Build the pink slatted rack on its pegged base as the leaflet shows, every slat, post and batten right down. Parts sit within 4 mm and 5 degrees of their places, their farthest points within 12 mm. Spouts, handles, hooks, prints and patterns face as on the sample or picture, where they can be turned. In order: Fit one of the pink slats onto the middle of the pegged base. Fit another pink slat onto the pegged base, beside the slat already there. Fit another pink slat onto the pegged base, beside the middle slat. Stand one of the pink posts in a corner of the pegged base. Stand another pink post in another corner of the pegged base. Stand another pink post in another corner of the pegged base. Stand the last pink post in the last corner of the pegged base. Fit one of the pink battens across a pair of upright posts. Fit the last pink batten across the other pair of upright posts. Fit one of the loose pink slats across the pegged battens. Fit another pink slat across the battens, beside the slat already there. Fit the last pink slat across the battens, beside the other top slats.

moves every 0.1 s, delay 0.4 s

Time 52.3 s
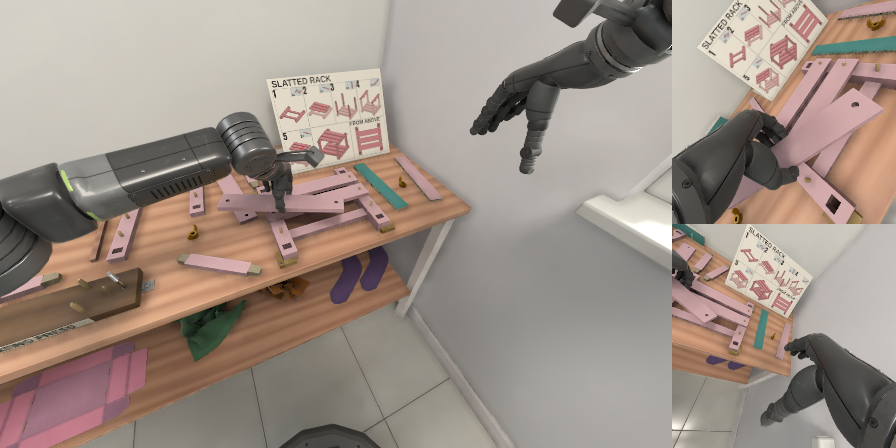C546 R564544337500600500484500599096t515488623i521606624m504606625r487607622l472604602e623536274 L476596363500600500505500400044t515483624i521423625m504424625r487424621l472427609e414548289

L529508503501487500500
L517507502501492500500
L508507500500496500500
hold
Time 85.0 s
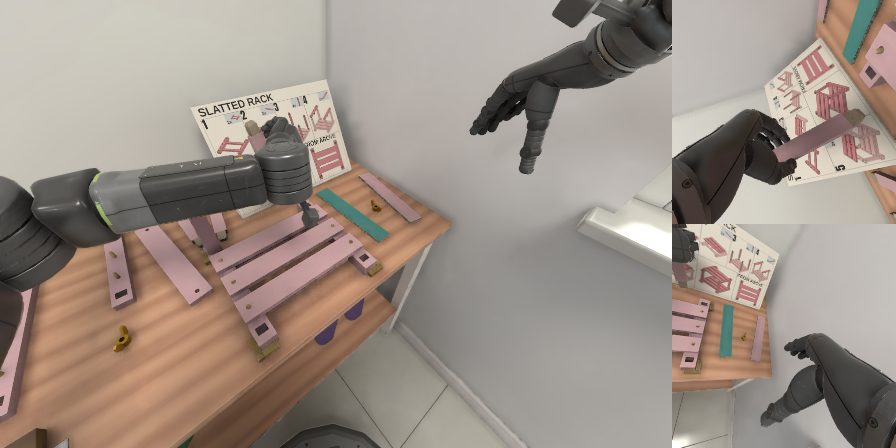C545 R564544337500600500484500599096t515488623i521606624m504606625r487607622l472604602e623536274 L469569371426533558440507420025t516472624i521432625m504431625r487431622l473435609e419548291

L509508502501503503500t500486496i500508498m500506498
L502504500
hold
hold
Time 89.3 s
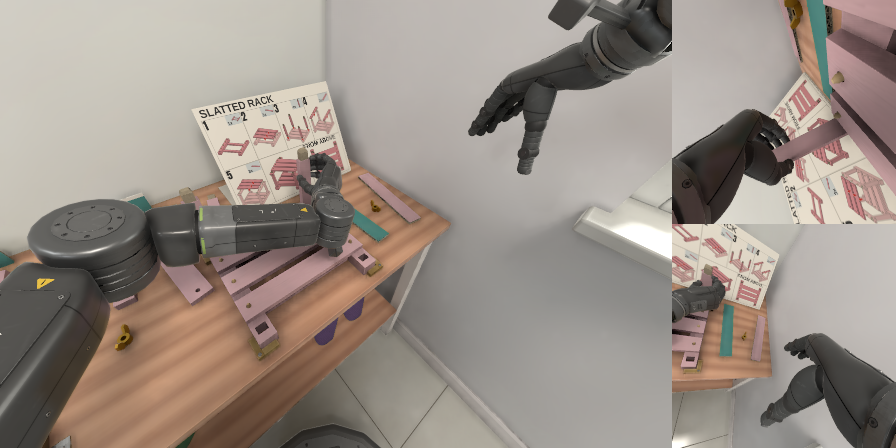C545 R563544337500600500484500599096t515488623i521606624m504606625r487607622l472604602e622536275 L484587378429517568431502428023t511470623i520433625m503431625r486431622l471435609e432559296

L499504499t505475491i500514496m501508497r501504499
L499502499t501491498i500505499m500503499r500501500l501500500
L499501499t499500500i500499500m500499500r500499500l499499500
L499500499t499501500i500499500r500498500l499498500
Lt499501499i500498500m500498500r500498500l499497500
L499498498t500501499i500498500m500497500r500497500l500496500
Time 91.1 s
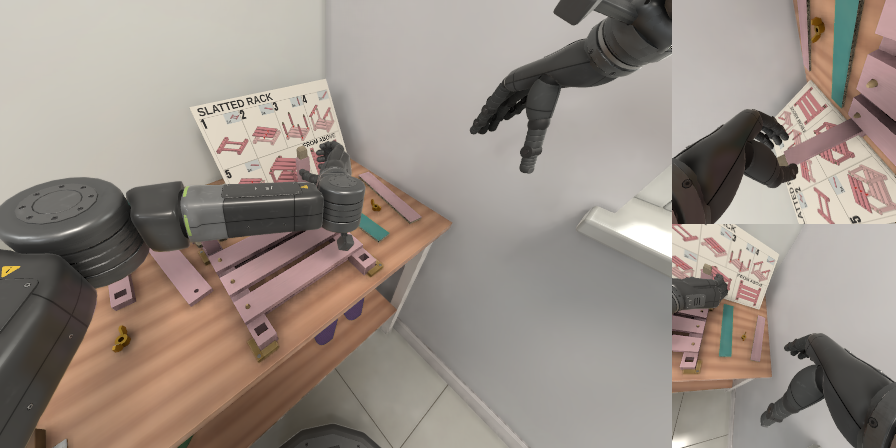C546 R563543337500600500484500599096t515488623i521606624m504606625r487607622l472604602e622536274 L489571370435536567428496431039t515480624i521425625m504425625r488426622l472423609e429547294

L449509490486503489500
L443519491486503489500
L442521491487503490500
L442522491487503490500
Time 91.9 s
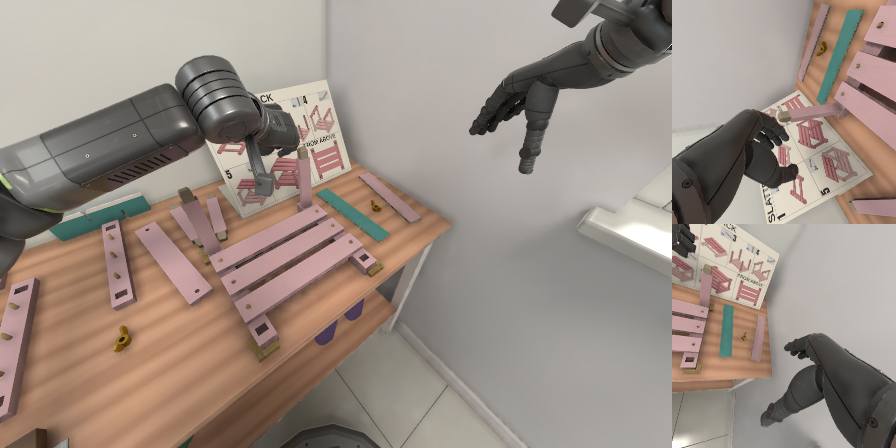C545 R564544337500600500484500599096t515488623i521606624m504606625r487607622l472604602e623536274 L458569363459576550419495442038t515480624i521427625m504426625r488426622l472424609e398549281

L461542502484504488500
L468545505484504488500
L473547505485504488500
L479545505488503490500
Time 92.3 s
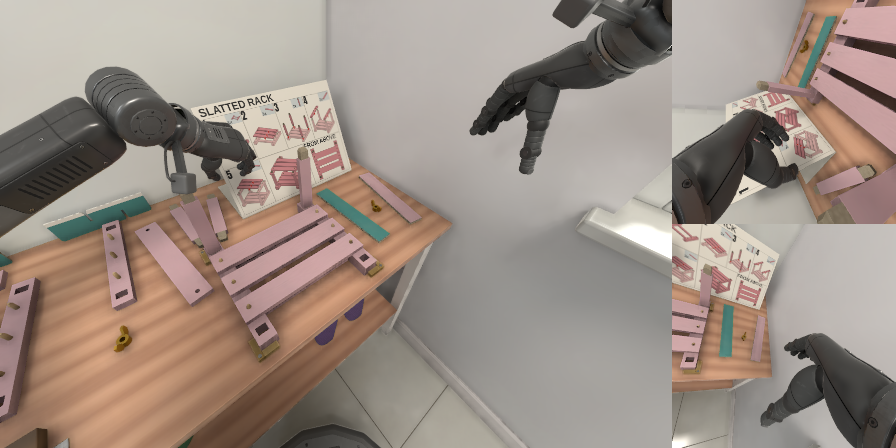C545 R564543337500600500484500599096t515488623i521606624m504606625r487607622l472604602e623536274 L440578360471588538416496446038t515480624i521427625m504426625r488426622l472424609e387555272

L485538503491502493500
L492526501
L496515500498500499500
L499506499500500500500
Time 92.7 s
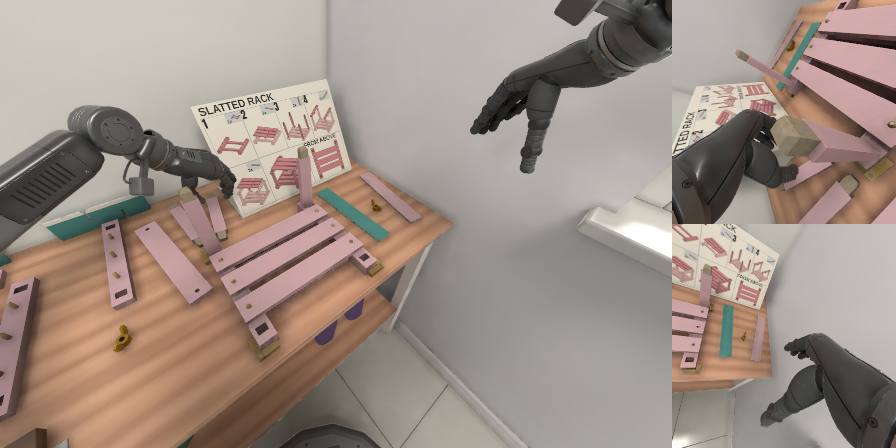C546 R564543337500600500484500599096t515488623i521606624m504606625r487607622l472604602e623536274 L429597362489598518413499451038t515480624i521427625m504426625r488426622l472424609e388564272

L500501499
hold
hold
hold
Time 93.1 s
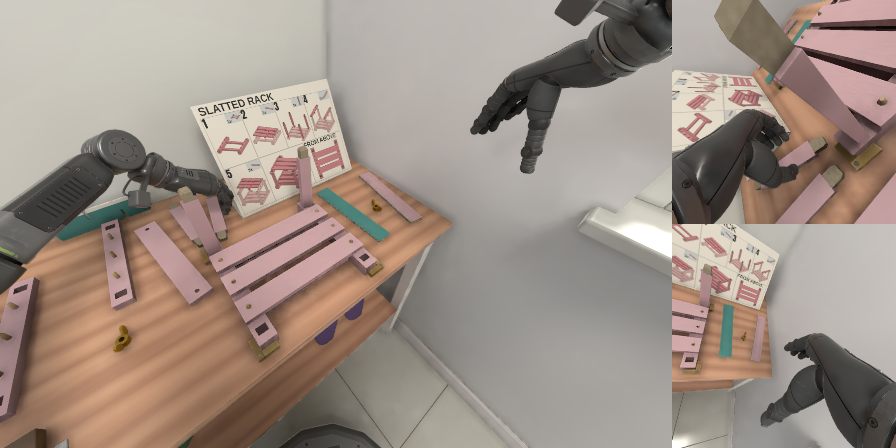C546 R564543337500600500484500599096t515488623i521606624m504606625r487607622l472604602e623536274 L426607362494599512412500452038t515480624i521427625m504426625r488426622l472424609e390568273

L500499499
L501499499
hold
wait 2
L499503499
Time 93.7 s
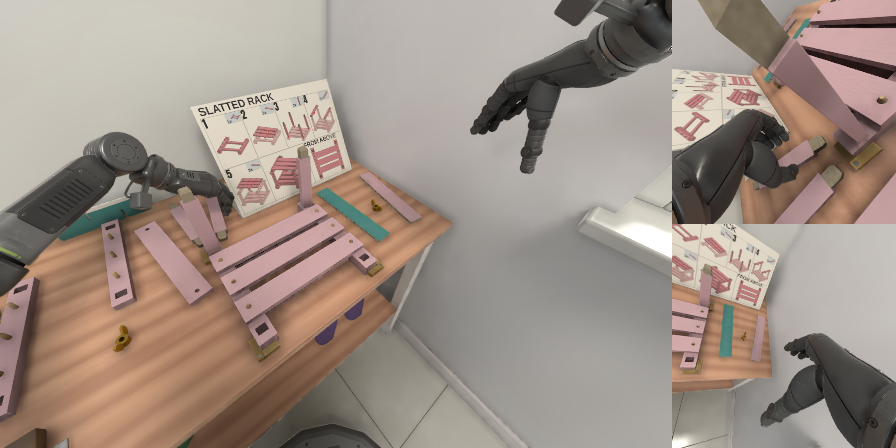C546 R564543337500600500484500599096t515488623i521606624m504606625r487607622l472604602e623536274 L426607362493599512412500452038t515480624i521427625m504426625r488426622l472424609e390568273

L499507500500501500500
L499513500
L499516500
L498517499e501505500
L499514499500500500500t500498500i500502500m500502500r500502500l500503500
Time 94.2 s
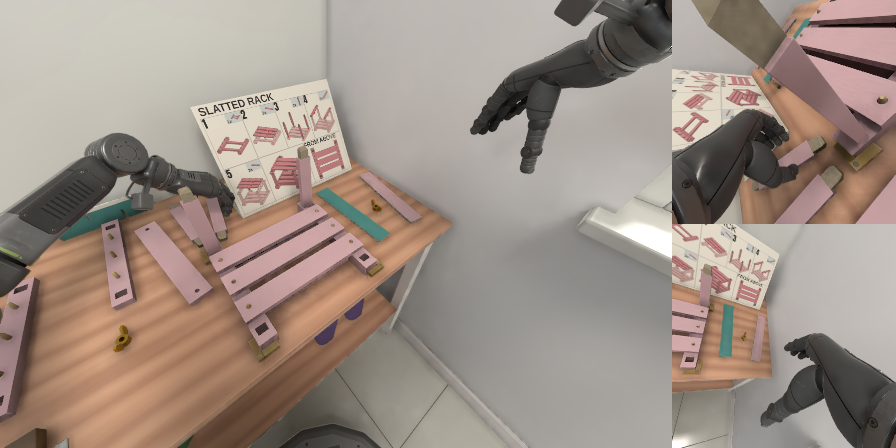C546 R564543337500600500484500599096t515488623i521606624m504606625r487607622l472604602e623536274 L426609363494599512412500453038t515480624i521427625m504426625r488426622l472424609e390568273

L499510499t500496500m500501500
L500506499t500498500m500502500r500502500
L500503499t500495499i500502500m500502500
Lt500501500i500501500m500501500
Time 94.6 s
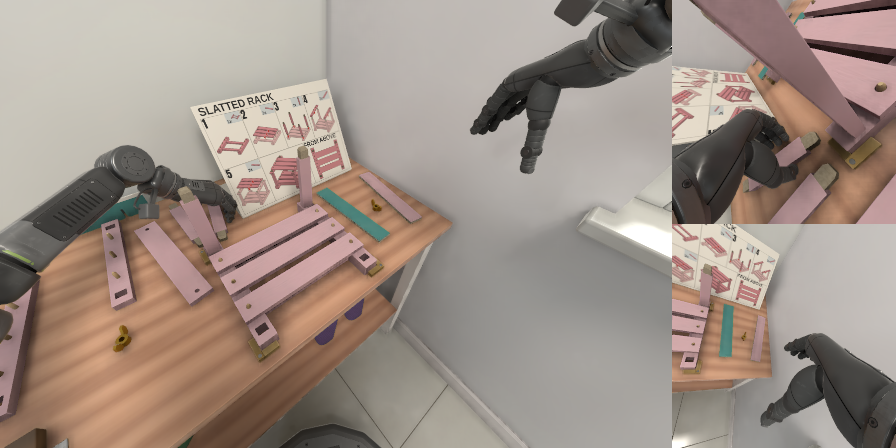C546 R564543337500600500484500599096t515488623i521606624m504606625r487607622l472604602e623536274 L426615363493599512412500453038t515480624i521427625m504427625r488426622l472424609e391570273

L499501499t500501500
Lt500499500i500502500m500503500r500503500l500503500
Lt500496500i500504500m500505500r500505500l500505500
Lm500505500r500505500l500505500
Lt500496500i500505500m500505500r500505500l500505500
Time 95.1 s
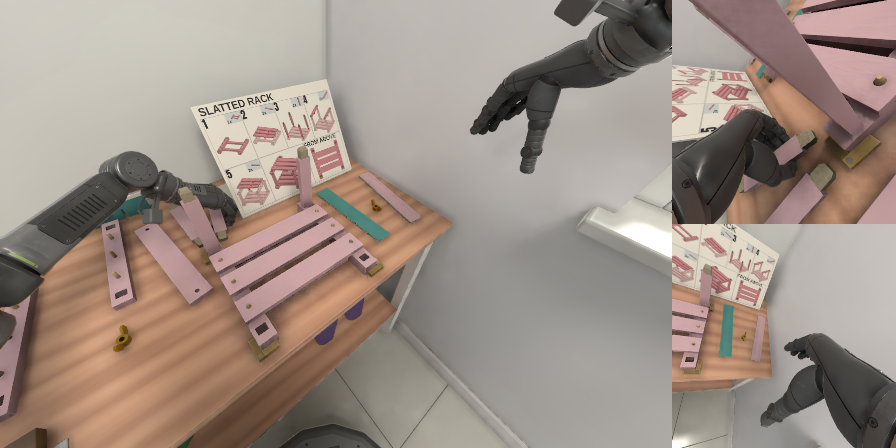C545 R564543337500600500484500599096t515488623i521606624m504606625r487607622l472604602e623536274 L426617363494599512412500453032t515477624i521429625m504430625r488429622l472427609e391571273

Lt500501500i500505500m500500499r500505500l500505500
Li500505500r500506500l500505500
Li500506500r500500499l500505500
Li500507500l500505500
Lt500497499i500503499r500501500l501500500
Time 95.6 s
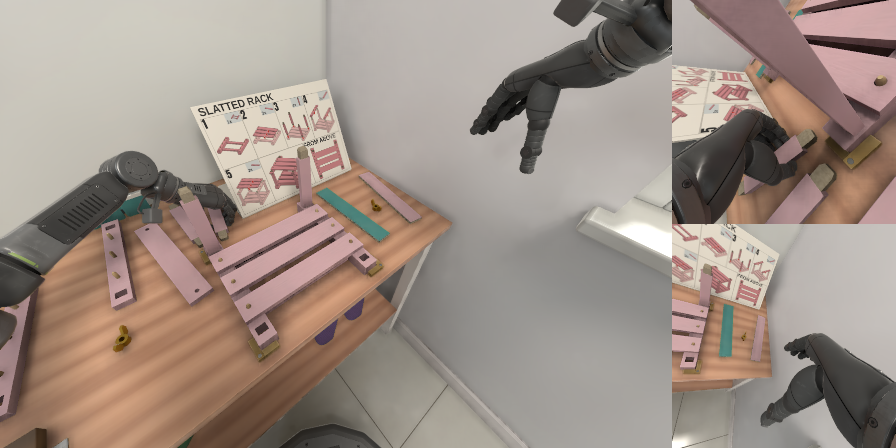C546 R564544337500600500484500599096t515488623i521606624m504606625r487607622l472604602e623536274 L426617363494599513412501453027t515475625i521432626m504433626r488434622l472433609e391571273

Lt500488498i500506498m500502500r500501500
Lt501480495i500510496m500504499r500502500l500498500
Lt502476493i500514495m500505498r500503499
Lr500504499
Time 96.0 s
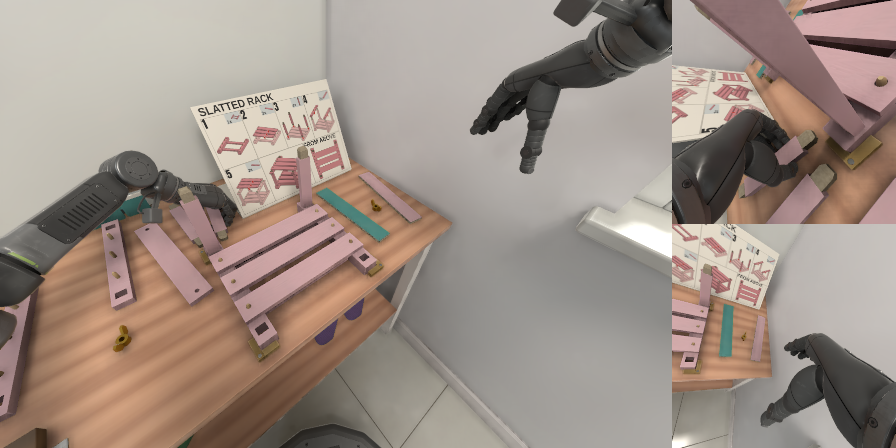C546 R564543337500600500484500599096t515488623i521606624m504606625r487607622l472604602e623536274 L426616363494599513412501453029t515477624i521435626m504432625r488435621l472439609e391571273

Li500516496m500505499l500501500
hold
hold
hold
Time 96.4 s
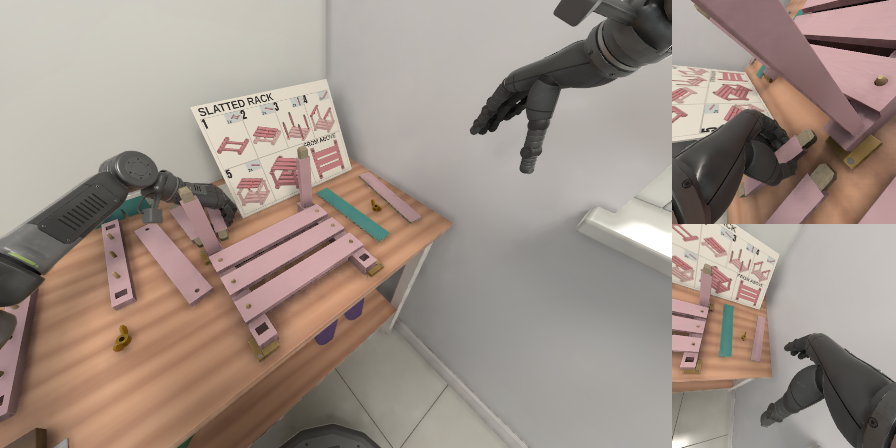C546 R564543337500600500484500599096t515488623i521606624m504606625r487607622l472604602e623536274 L426617363494599513412501453024t516474624i521434626m504434624r487436622l472437609e391571273

hold
L499499498
L499496498
L501487497498499499500
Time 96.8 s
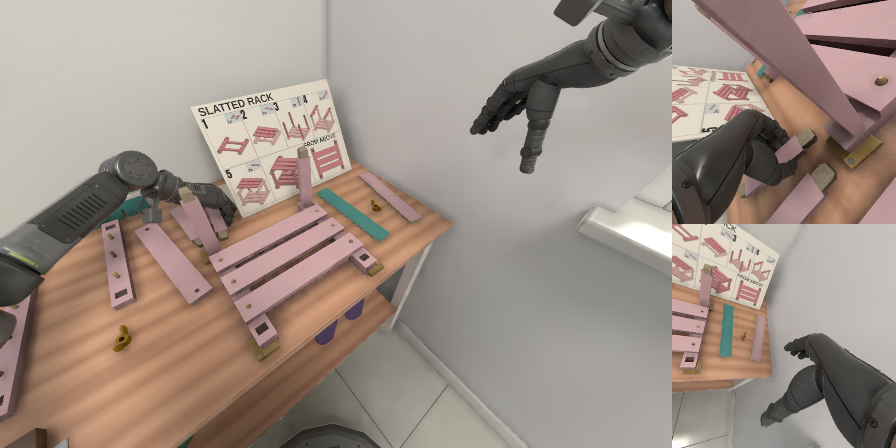C546 R564543337500600500484500599096t515488623i521606624m504606625r487607622l472604602e623536274 L426616363494599513412501453024t516474624i521434626m504434625r487436622l472438609e391571273

L504476497497499498500
L508463496495497495500
L513455494492495493500
L517449492489494490500
L520446491487493488500e507475509
L521444490486492487500
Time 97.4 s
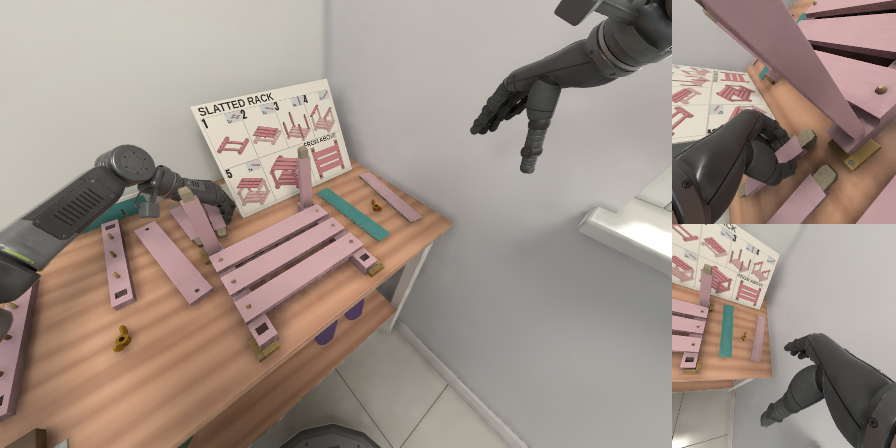C546 R564543337500600500484500599096t515488623i521606624m504606625r487607622l472604602e623536274 L428609362497600508413501451024t516474624i522435626m504434625r487436622l472438609e391568274

L520444490486492488500
L521445490486492487500
L521445490486492487500
L520446489486492487500
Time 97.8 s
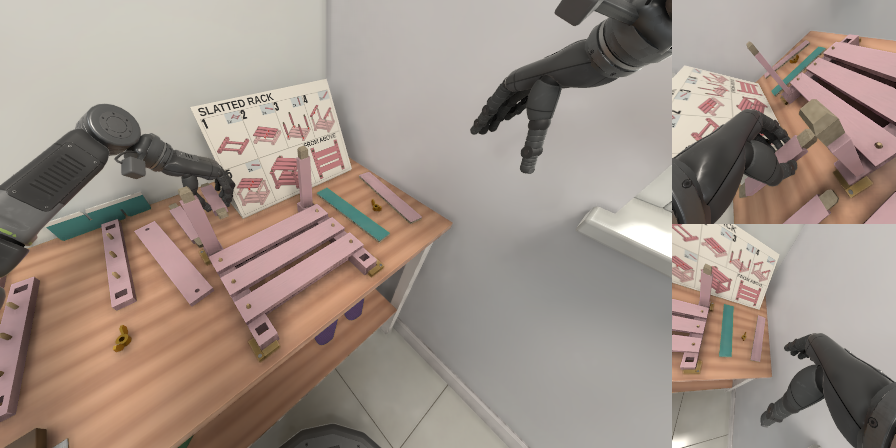C546 R564543337500600500484500599096t515488623i521606624m504606625r487607622l472604602e623536274 L434591359509599494417505444024t516474624i522435626m504434625r487436622l472438609e393559277

L520446487486493487500
L519451483486494487500e504483502
L517457477486497487500
L513466469487500486500
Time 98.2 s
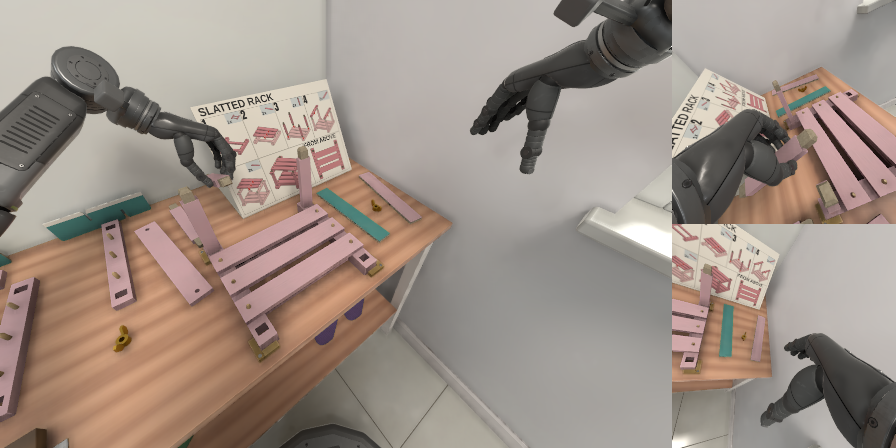C546 R564544337500600500484500599096t515488623i521606624m504606625r487607622l472604602e623536274 L445566354530592476426506433024t516474624i522435626m504434625r487436622l472438609e397551280

L511473462488503485500
L509480455488505484500
L508483452488507483500t501478493i498516494r501504499
L508491452488507484500e480524482
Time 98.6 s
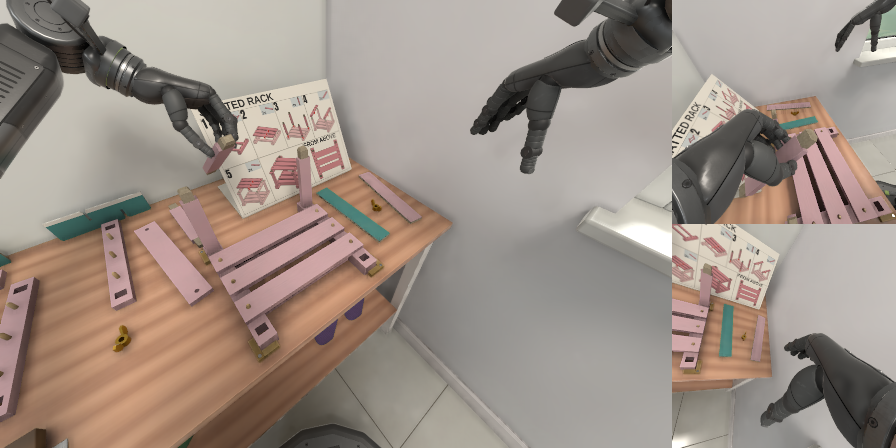C546 R564543337500600500484500599096t515488623i521606624m504606625r487607622l472604602e623536274 L452550347545581463431506428024t516474624i522435626m504435625r487436622l472438609e397547280

L509500454487506485500e480527480
L511513457487505486500e481532477
L512526460486504487500e483537475
L513537462486503489500
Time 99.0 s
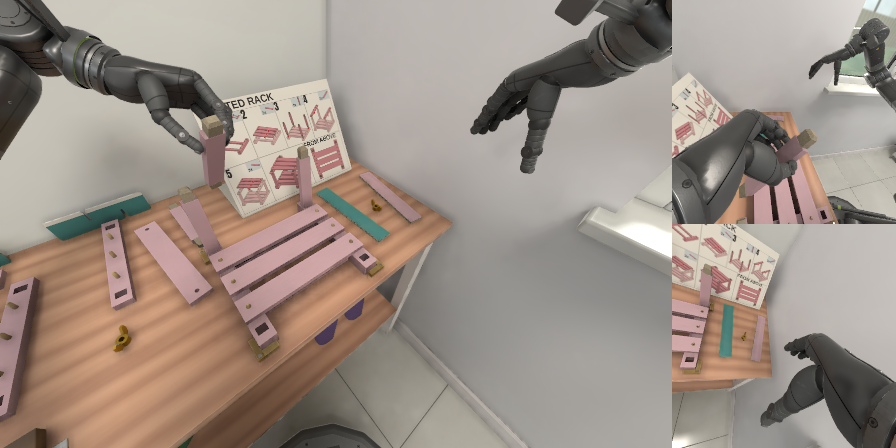C546 R564543337500600500484500599096t515488623i521606624m504606625r487607622l472604602e623536274 L456541329558563448428510432024t516474624i520435626m504435625r488437622l472438609e389555274

L513546465486502490500
L513549467486502491500
L512547470487502492500
L509540476490501494500e495523477
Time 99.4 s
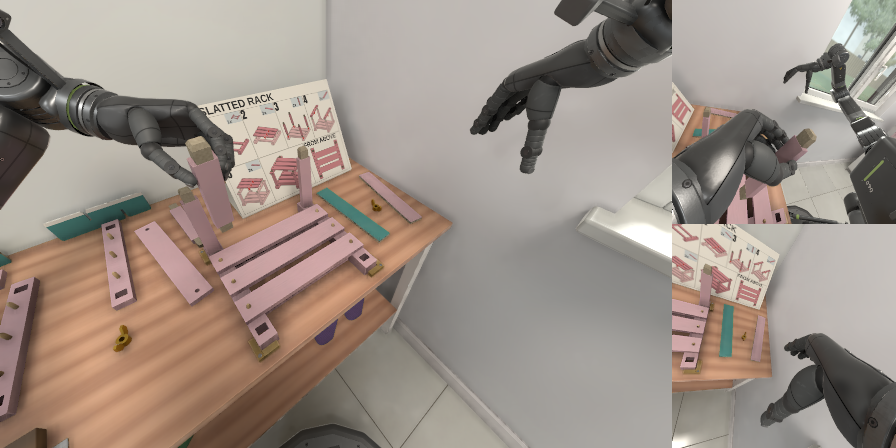C545 R564543337500600500484500599096t515488623i521606624m504606625r487607622l472604602e623536274 L461547312564541434425511434024t516474624i520435626m504435625r488437622l472438609e382569264

L507532482493501496500
L504521489496501498500t500478493i500515495
L502512494
L500505498
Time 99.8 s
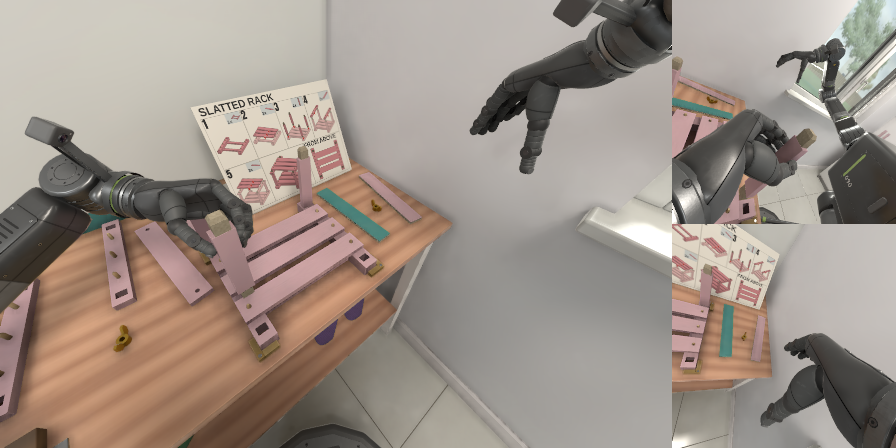C545 R564544337500600500484500599096t515488623i521606624m504606625r487607622l472604602e623536274 L467567298566518427425507434024t516474624i520435626m504435625r488437622l472438609e379582253

L500501499500500500500
hold
hold
Le498496500
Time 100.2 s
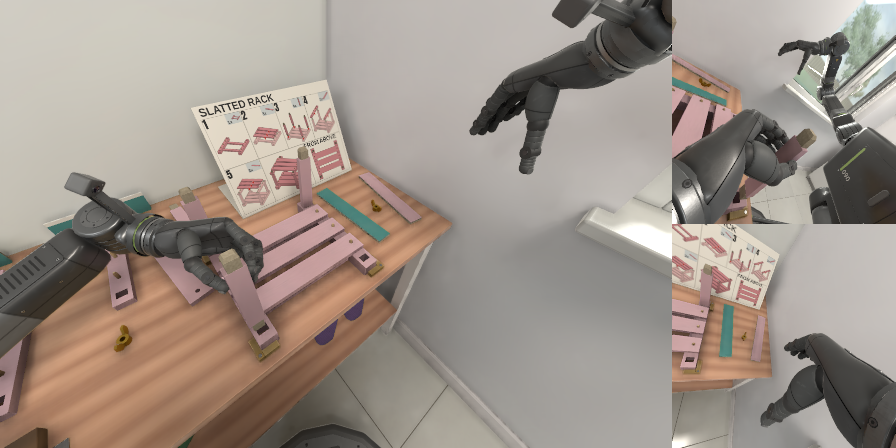C545 R564544337500600500484500599096t515488623i521606624m504606625r487607622l472604602e623536274 L468573296565514426424506435024t516474624i520435626m504435625r488437622l472438609e379585251

Le495489501
Le493484501
Le493482501
hold
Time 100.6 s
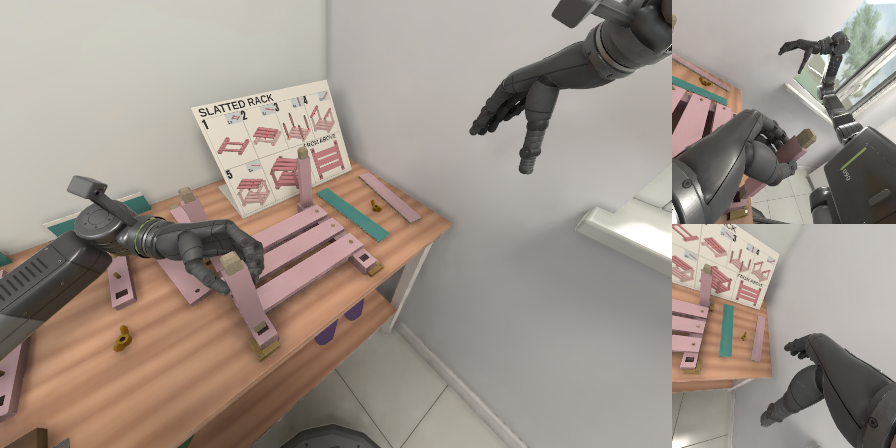C545 R564544337500600500484500599096t515488623i521606624m504606625r487607622l472604602e623536274 L468573296565514426424506435024t516474624i520435626m504435625r488437622l472438609e379585251

hold
hold
hold
L500501499
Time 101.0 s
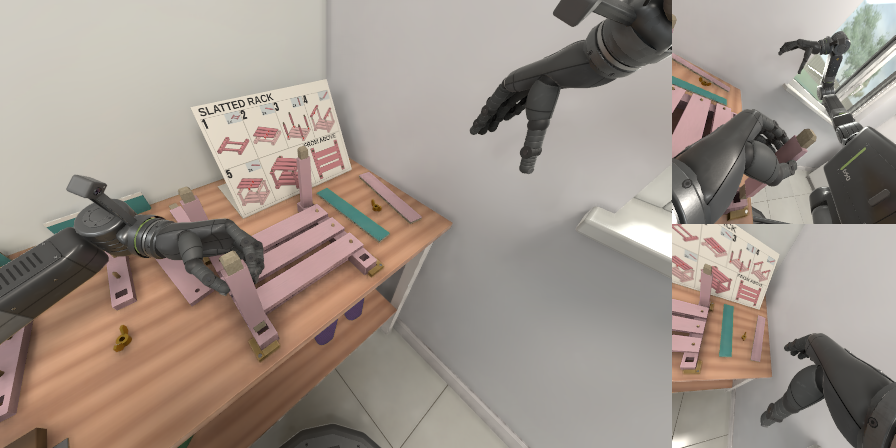C545 R564543337500600500484500599096t515488623i521606624m504606625r487607622l472604602e623536274 L468573296565514426424506435024t516474624i520435626m504435625r488437622l472438609e376579251

L500504499501500500500
L500506499502500500500e502508498
L500507499e503511498
L500507498e503511498
L500507498e503510498
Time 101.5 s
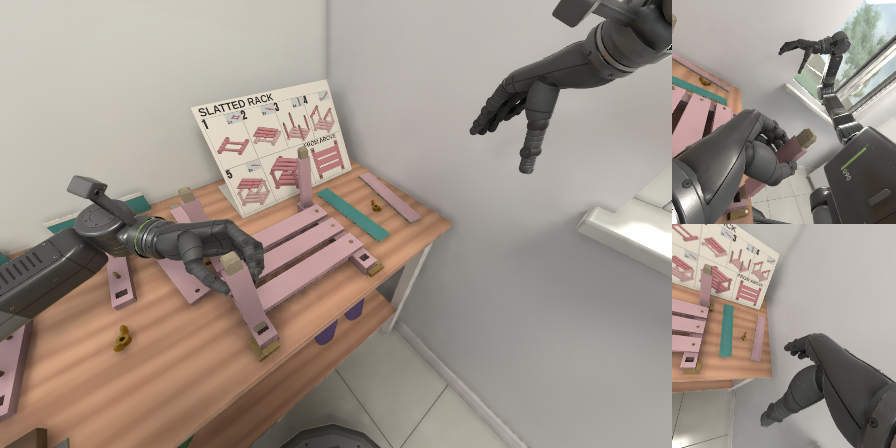C545 R564544337500600500484500599096t515488623i521606624m504606625r487607622l472604602e623536274 L468574296565514426424506435024t516474624i520435626m504435625r488437622l472438609e376579251

L500507499t499479494m501505498e503509498
L500507499e504509498
L499506499e503509498
L499505499e503508498
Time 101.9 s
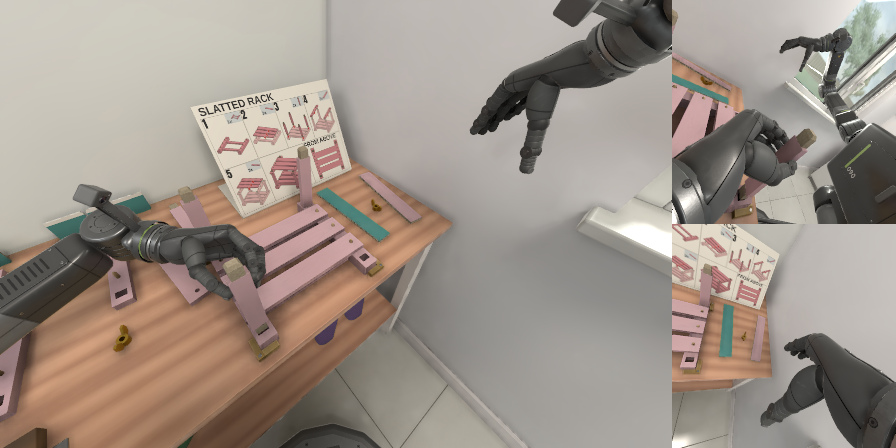C546 R564543337500600500484500599096t515488623i521606624m504606625r487607622l472604602e623536274 L468577295565515426424507435024t516474624i520435626m504435625r488437622l472438609e378583250

L500505499500500500500
L500504499
hold
hold
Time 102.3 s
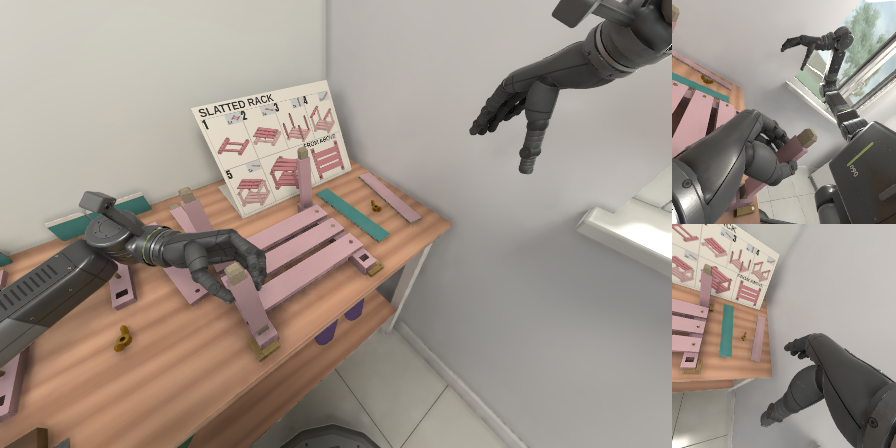C545 R564544337500600500484500599096t515488623i521606624m504606625r487607622l472604602e623536274 L468579296566515426425508435024t516474624i520435626m505435625r488437622l472438609e379587250

L500505498t499474492i500517495m500505498r500504498
L500508498t500468488i500520493m500507497r500505498
L500513498t500467487i500521493m500508497
L499517498t499466487i499523492m500509497l500501500
L499519498
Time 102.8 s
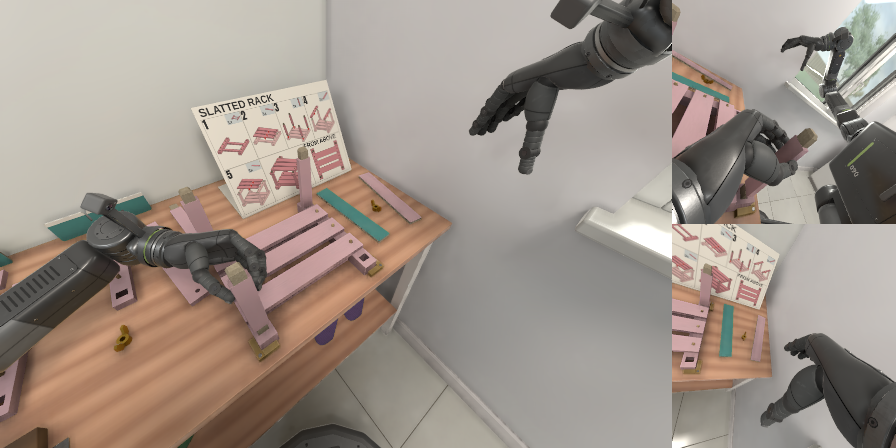C545 R564544337500600500484500599096t515488623i521606624m504606625r487607622l472604602e623536274 L468579296566515426425508435024t517474624i521435626m505435625r488437621l472438609e379587250

L499518499
L500515499
L500515498t501465485i498522492r500503499
hold
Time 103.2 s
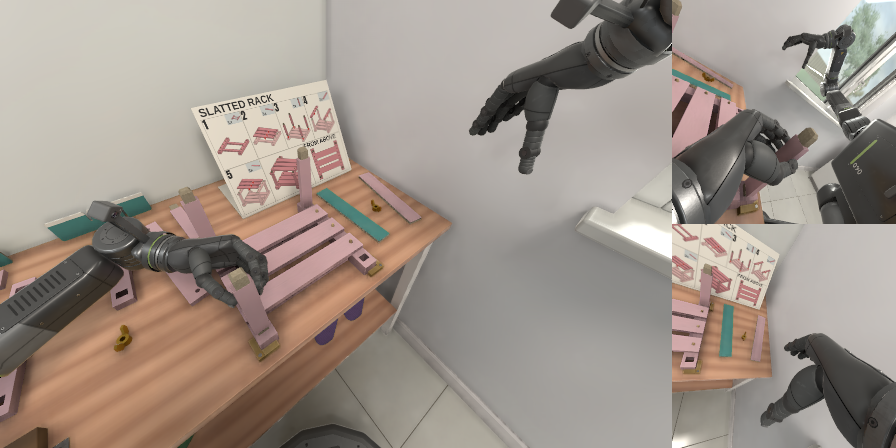C545 R564544337500600500484500599096t515488623i521606624m504606625r487607622l472604602e623536274 L468583296566515426425508435023t517473624i522435626m505435625r488437621l472439609e380589249

hold
hold
L500512499
hold
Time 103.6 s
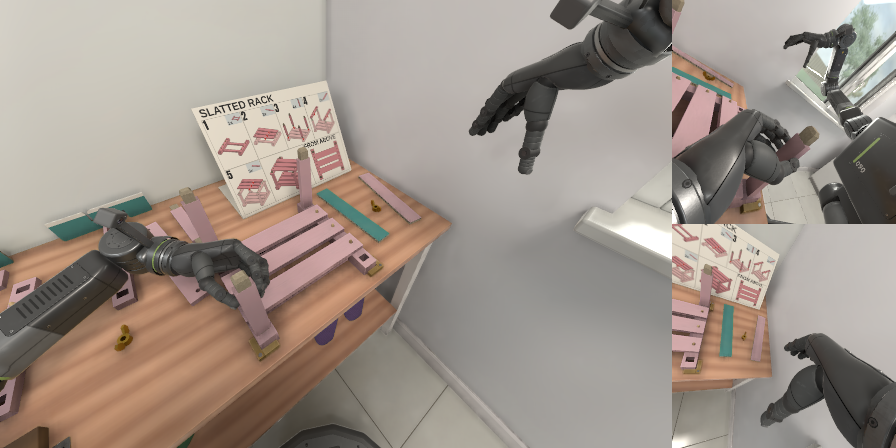C545 R564544337500600500484500599096t515488623i521606624m504606625r487607622l472604602e623536275 L468585296566514426425509435023t521472624i524434626m505435625r488438621l472439609e380590249

hold
L500507499
L500503499t498474491i497518495m499507498r500502500
L500502499t499491498i498506499m500502499r500501500
L500501499t501500500i500499500m500499500r500499500l500499500
L500501498t501501500l500498500
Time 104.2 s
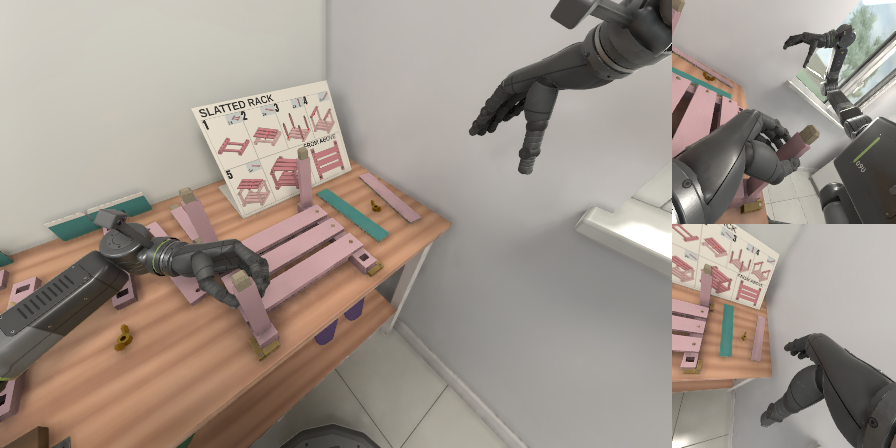C545 R564544337500600500484500599096t515488623i521606624m504606625r487607622l472604602e623536275 L468585296566514426425509435023t522472624i524434626m505435625r488438621l472439609e380590249

L500500498t500501500i500498500m500499500r500498500l500497500
Lt500501500i500498500m500498500r500497500l500497500
L499498499t499505499i500494499m500494499r500494500l500493500
L497497501t495511500i499491499m500489500r500489500l499485500
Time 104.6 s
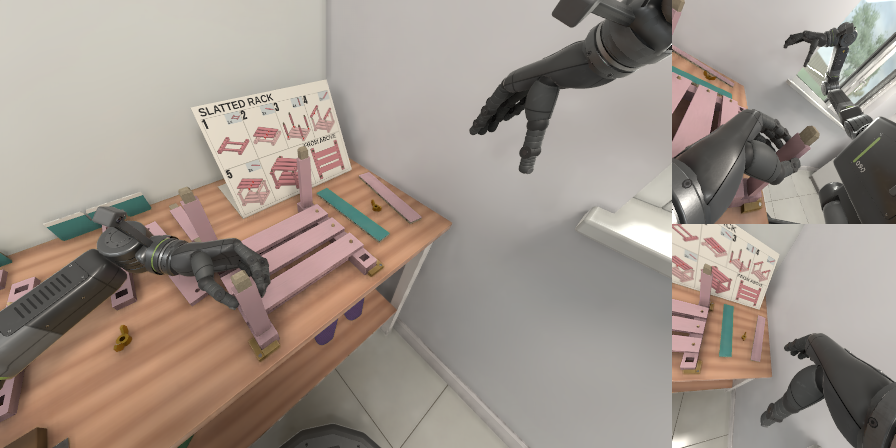C545 R564544337500600500484500599096t515488623i521606624m504606625r487607622l472604602e623536274 L468585296566515426425508435027t522474625i524431627m505433625r488436621l472438609e380590249

L494496505t494508500i498493499m499492500r500490500l500487500
L489492510501500500500t495504500i497497499m499497500
L484486513503500502500t497497500i498503500m499503500r499500500l501500500
L481474512508500505500t499493500i499503500m500501500r500502500
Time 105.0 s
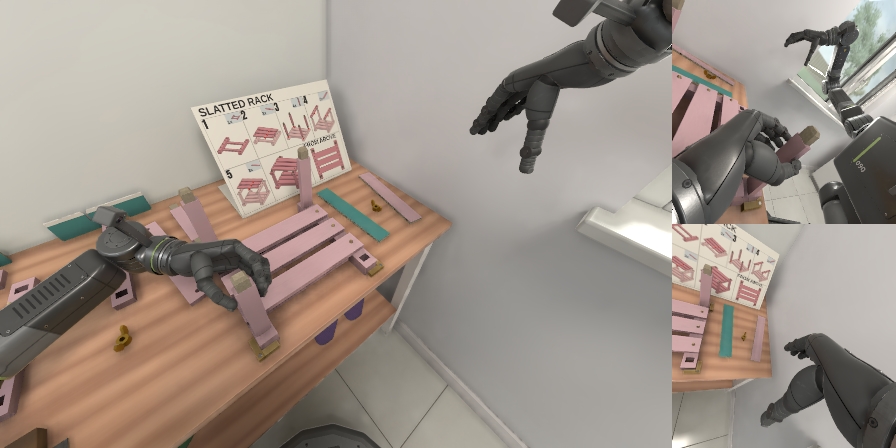C545 R564543337500600500484500599096t515488623i521606624m504606625r487607622l472604602e623536274 L467584296566515426425507435043t519482624i524424626m505424625r488427621l472426609e380589249

L479465509512499508500t499497500m500501500e491472507
L478459508515499511500t500496500i500502500m500501500
L476459510516498512500t499501500i500501500m500502500
L472464520516498513500
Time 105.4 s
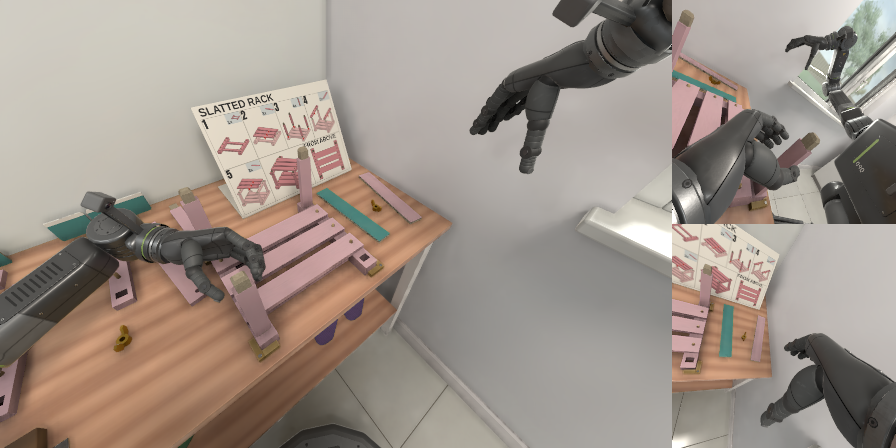C545 R564544337500600500484500599096t515488623i521606624m504606625r487607622l472604602e623536274 L461577301565523427424509435039t516479624i521425626m504425625r488425621l472423609e380586251

L469472530515497514500
L467479539515497514500t500501500
L465482543515496514500e510470524
L465484543515496514500e512468524
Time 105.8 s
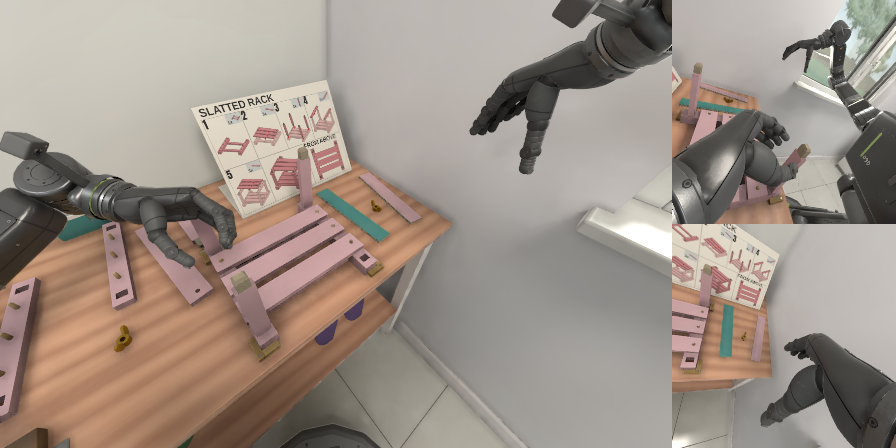C545 R564544337500600500484500599096t515488623i521606624m504606625r487607622l472604602e623536274 L451564308561548437425510435038t515479624i521426626m504426625r488426621l473423609e377573255

L465486543515497515500
L467492541515497515500
L470501538514497515500
L474518532514497515500
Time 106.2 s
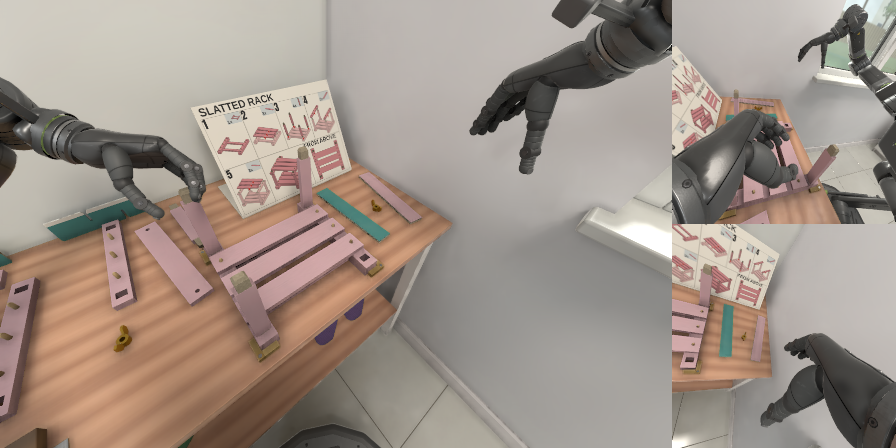C545 R564544337500600500484500599096t515488623i521606624m504606625r487607622l472604602e623536274 L437558326552571452426509433038t515480624i521426626m504426625r488426621l473423609e381562264

L478534526513498515500
L480547522512499515500
L481551520512499514500e496513496
L481553520512498515500
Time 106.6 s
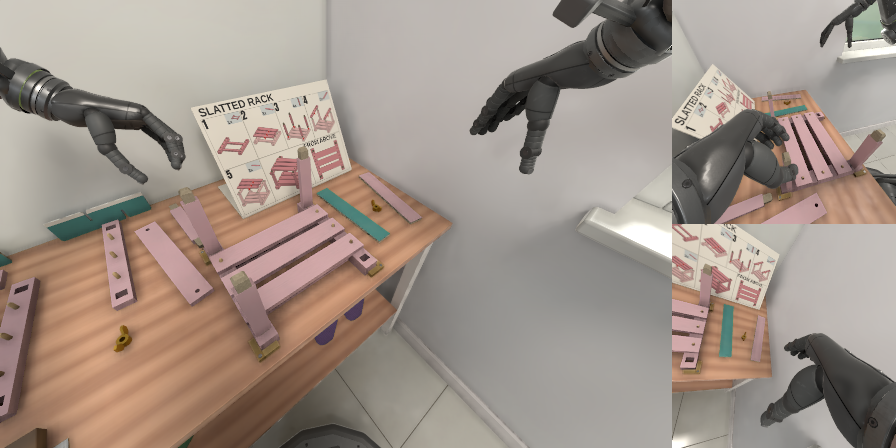C545 R564544337500600500484500599096t515488623i521606624m504606625r487607622l472604602e623536274 L425561341537587469427507432038t515480624i521426626m504426625r488426621l473423609e386553271

L481552519512498515500
L483551518512499514500
L484551518511499513500
L487546514509499511500
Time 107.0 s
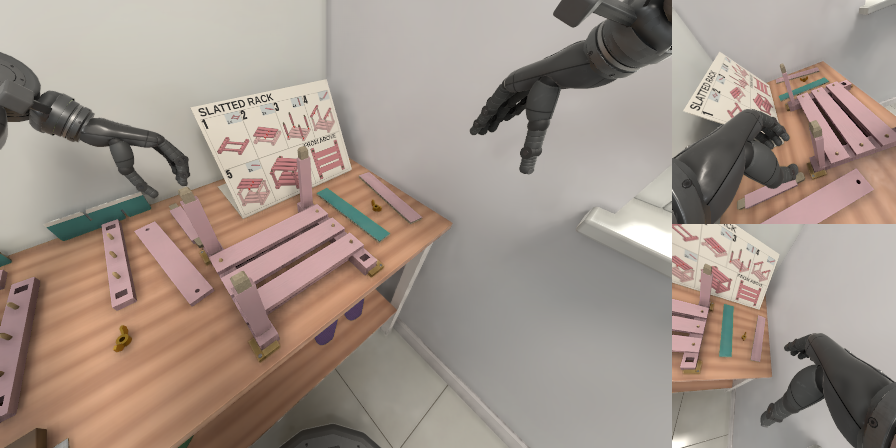C546 R564543337500600500484500599096t515488623i521606624m504606625r487607622l472604602e623536274 L417579349522596482428503431038t515480624i521426626m504426625r488426621l473423609e385558270

L491539510507499508500
L495526505504499505500
L498515501e500504499
L500506499
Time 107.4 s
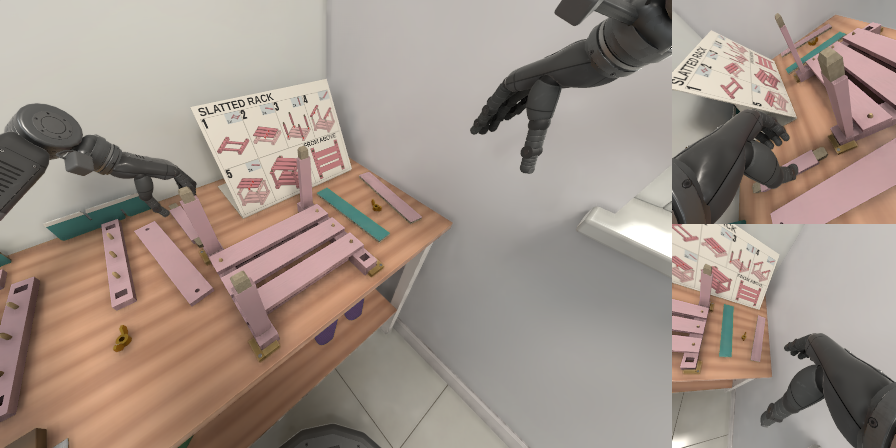C546 R564543337500600500484500599096t515488623i521606624m504606625r487607622l472604602e623536274 L410599357504600496428500430038t515480624i521426626m504426625r488426621l473423609e385565268

hold
L500499499
hold
hold
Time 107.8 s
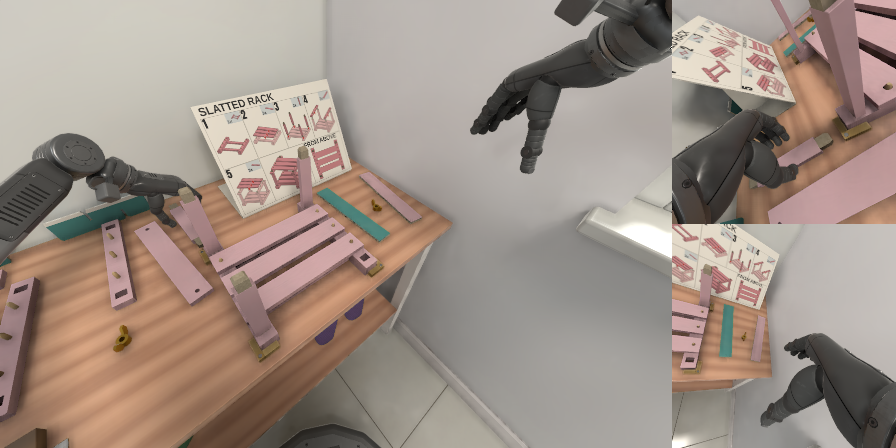C545 R564543337500600500484500599096t515488623i521606624m504606625r487607622l472604602e623536274 L409608358500600500429499430038t515480624i521426626m504426625r488426621l473423609e385568267

L500502500
L500507500501501500500
L501513500
L501516500
L500516500
L500514499t500498500i500502500m500502500r500502500l500503500
